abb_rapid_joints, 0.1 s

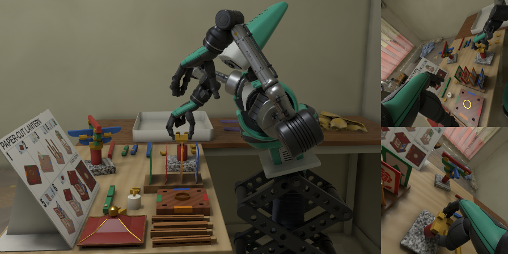R joints 126 29 -92 138 71 -93 107, 378 0 122, 1 0 -100, 100 3 1, 43, tips 15 16 125, 24 74 125, 6 74 125, -10 43 56, -22 42 51. L joints 132 103 -56 119 123 -106 1, 298 369 335, 0 -1 -100, -86 50 0, 96, tips 15 12 123, 21 -106 124, 4 -106 125, -13 -107 122, -28 -104 102. Torso joints 137. Base. Camera 243 1529 498, 6 -97 -22, -100 -6 0
T_ROB_R: MoveAbsJ [125.7,29.0,-92.2,137.7,71.5,-93.5,106.9], vmax, fine, tool0;
T_ROB_R: g_MoveTo 43.2;
T_ROB_R: Set_thumb [15.4,15.7,124.6];
T_ROB_R: Set_index [23.5,73.9,125.4];
T_ROB_R: Set_middle [6.2,73.8,125.2];
T_ROB_R: Set_ring [-9.9,42.6,55.7];
T_ROB_R: Set_little [-21.9,41.9,50.7];
T_ROB_L: MoveAbsJ [131.9,102.6,-55.8,119.1,122.9,-105.7,1.2], vmax, fine, tool0;
T_ROB_L: g_MoveTo 96.0;
T_ROB_L: Set_thumb [15.1,12.0,123.1];
T_ROB_L: Set_index [21.1,-105.7,124.2];
T_ROB_L: Set_middle [4.0,-106.2,125.3];
T_ROB_L: Set_ring [-12.5,-106.9,121.5];
T_ROB_L: Set_little [-28.1,-104.4,102.2];
Set_torso [136.6];
Set_base [0.0,0.0,0.0];

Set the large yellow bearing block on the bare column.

T_ROB_R: MoveAbsJ [125.5,29.2,-92.5,138.0,71.1,-93.4,107.1], vmax, fine, tool0;
T_ROB_R: g_MoveTo 28.7;
T_ROB_R: Set_thumb [16.3,30.7,122.6];
T_ROB_R: Set_index [22.9,66.2,124.2];
T_ROB_R: Set_middle [5.6,66.3,123.3];
T_ROB_R: Set_ring [-10.2,41.9,55.9];
T_ROB_R: Set_little [-21.3,41.0,51.1];
Set_base [0.2,0.2,0.0];
